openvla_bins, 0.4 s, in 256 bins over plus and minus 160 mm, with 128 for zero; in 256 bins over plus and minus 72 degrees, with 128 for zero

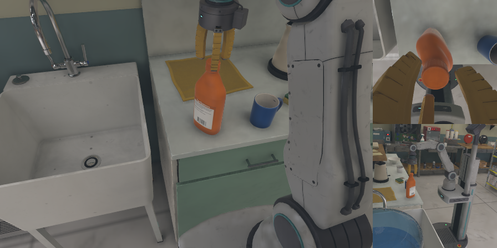R 71 -169 611, -1 70 72, 88 -33 33, 54. Camera 1452, 1 -70 -71

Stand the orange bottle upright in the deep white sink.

128 135 136 128 128 128 35
